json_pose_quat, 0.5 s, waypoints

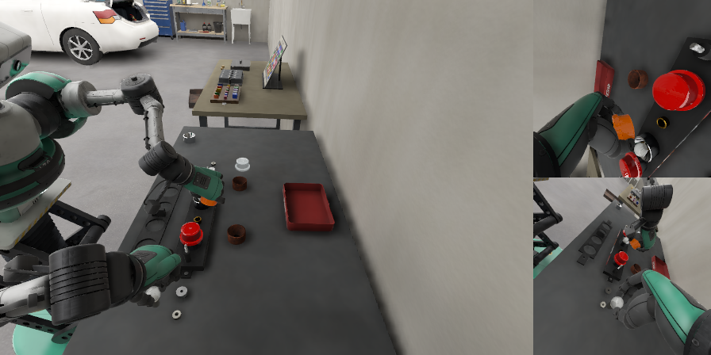R 516 -332 141, 1 0 -100, 16 99 1, 15, tips 15 32 124, 24 64 126, 6 60 125, -10 43 55, -22 42 50. L 566 -16 94, -6 60 -80, -97 15 19, 28, tips 15 -16 124, 15 -73 126, 6 -45 63, -10 -43 56, -22 -41 51. Base. Camera 690 -605 596, 5 81 -58, 100 -2 5
{"right": {"position": [0.516, -0.332, 0.141], "rotation": [0.005, 0.078, 0.997, 0.003], "gripper": 0.015, "thumb": [0.015, 0.032, 0.124], "index": [0.024, 0.064, 0.126], "middle": [0.006, 0.060, 0.125], "ring": [-0.010, 0.043, 0.055], "little": [-0.022, 0.042, 0.050]}, "left": {"position": [0.566, -0.016, 0.094], "rotation": [0.170, -0.593, 0.740, 0.266], "gripper": 0.028, "thumb": [0.015, -0.016, 0.124], "index": [0.015, -0.073, 0.126], "middle": [0.006, -0.045, 0.063], "ring": [-0.010, -0.043, 0.056], "little": [-0.022, -0.041, 0.051]}, "base": [0.000, 0.000, 0.000]}

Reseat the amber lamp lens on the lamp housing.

{"right": {"position": [0.517, -0.332, 0.142], "rotation": [0.005, 0.078, 0.997, 0.002], "gripper": 0.001, "thumb": [0.018, 0.052, 0.117], "index": [0.022, 0.048, 0.120], "middle": [0.006, 0.056, 0.123], "ring": [-0.011, 0.043, 0.056]}, "left": {"position": [0.659, 0.052, 0.093], "rotation": [-0.001, -0.643, 0.764, 0.054], "gripper": 0.013, "thumb": [0.016, -0.034, 0.121], "index": [0.017, -0.056, 0.122], "ring": [-0.010, -0.043, 0.055]}}
